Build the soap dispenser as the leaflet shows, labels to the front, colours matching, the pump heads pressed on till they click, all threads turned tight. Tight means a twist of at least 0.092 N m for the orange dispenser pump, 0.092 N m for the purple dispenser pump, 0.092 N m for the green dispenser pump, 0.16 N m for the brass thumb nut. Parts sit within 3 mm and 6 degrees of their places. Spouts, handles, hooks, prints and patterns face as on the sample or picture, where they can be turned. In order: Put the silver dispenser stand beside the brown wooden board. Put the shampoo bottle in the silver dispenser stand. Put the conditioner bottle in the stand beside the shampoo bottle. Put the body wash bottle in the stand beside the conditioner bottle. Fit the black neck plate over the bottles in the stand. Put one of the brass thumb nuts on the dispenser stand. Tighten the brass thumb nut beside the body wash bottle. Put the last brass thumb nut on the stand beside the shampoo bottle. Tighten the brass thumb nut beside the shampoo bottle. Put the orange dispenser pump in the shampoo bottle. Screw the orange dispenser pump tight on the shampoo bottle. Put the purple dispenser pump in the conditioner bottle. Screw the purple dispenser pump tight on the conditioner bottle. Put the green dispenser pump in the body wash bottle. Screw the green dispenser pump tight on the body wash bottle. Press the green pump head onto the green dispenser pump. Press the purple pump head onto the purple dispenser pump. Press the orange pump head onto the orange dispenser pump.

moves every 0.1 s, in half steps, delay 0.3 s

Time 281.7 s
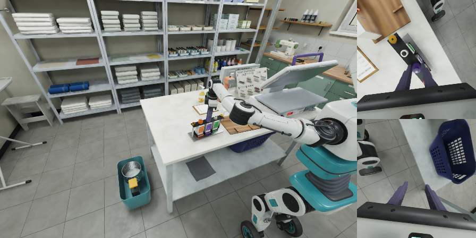C537 R777722454483593533517469594059e800658357 L557657456500600500474500403031e571590382

hold
L501500502500502500504
hold
hold
hold
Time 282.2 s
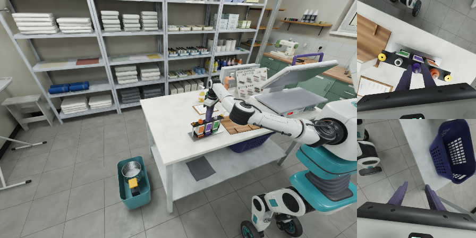C537 R777722454483593533517469594059e800658357 L557657456500600500440500420031e571590382

hold
L500500500500514500500
L500500500500524500500
L498500501500520500500
hold
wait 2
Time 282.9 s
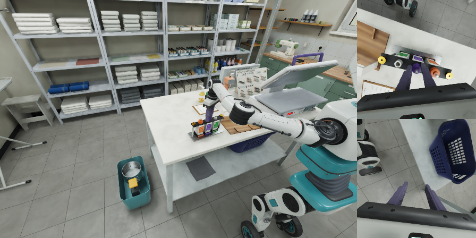C537 R777722454483593533517469594059e800658357 L557657456500600499432500427031e571591382

L501502502503502501512
hold
hold
L499500503500502500500
hold
L499500498
